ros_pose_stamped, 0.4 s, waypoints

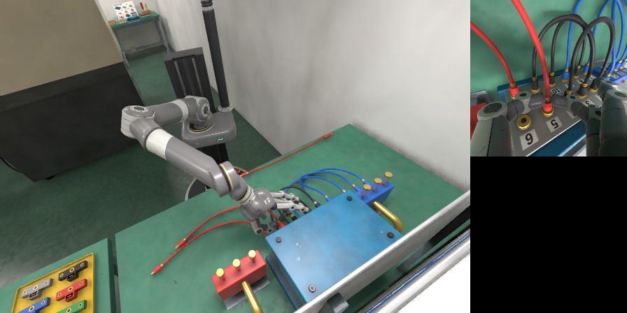R 699 245 123, 17 56 -81, -28 82 50, 8, tips 0 -18 158, 30 95 177, 0 14 161, -30 95 176. Base. Camera 1047 119 811, -72 3 -70, 16 98 -12
pose: {position: {x: 0.6988, y: 0.2449, z: 0.1230}, orientation: {x: -0.112, y: 0.945, z: 0.280, w: 0.124}}
gripper: {position: 0.0084}
thumb: {thumb_x: 0.0000, thumb_y: -0.0180, thumb_z: 0.1583}
index: {index_x: 0.0303, index_y: 0.0950, index_z: 0.1766}
middle: {middle_x: 0.0000, middle_y: 0.0137, middle_z: 0.1607}
ring: {ring_x: -0.0303, ring_y: 0.0947, ring_z: 0.1763}
base: {forward: 0.0000, left: 0.0000, turn_left: 0.000}

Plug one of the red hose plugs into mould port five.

pose: {position: {x: 0.7095, y: 0.2503, z: 0.1236}, orientation: {x: -0.151, y: 0.942, z: 0.280, w: 0.102}}
gripper: {position: 0.0000}
thumb: {thumb_x: 0.0000, thumb_y: 0.0010, thumb_z: 0.1453}
index: {index_x: 0.0303, index_y: 0.0943, index_z: 0.1768}
middle: {middle_x: 0.0000, middle_y: -0.0153, middle_z: 0.1407}
ring: {ring_x: -0.0303, ring_y: 0.0937, ring_z: 0.1763}
base: {forward: 0.0002, left: 0.0000, turn_left: 0.000}
